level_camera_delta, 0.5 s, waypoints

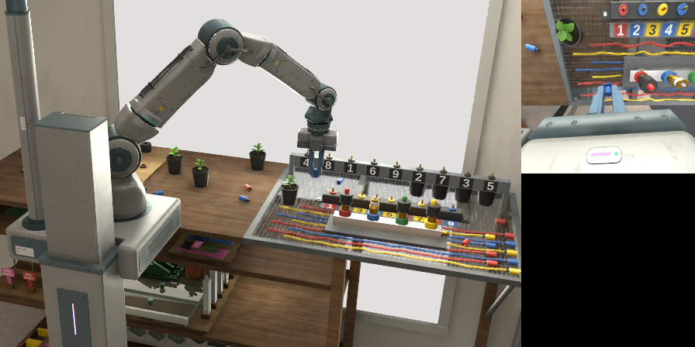R 183 794 1845, -1 100 -1, 98 0 -18, 13. Base. Camera 962, 1 40 92, 100 -3 0

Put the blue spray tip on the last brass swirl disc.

R621502459499505500496 B500500500
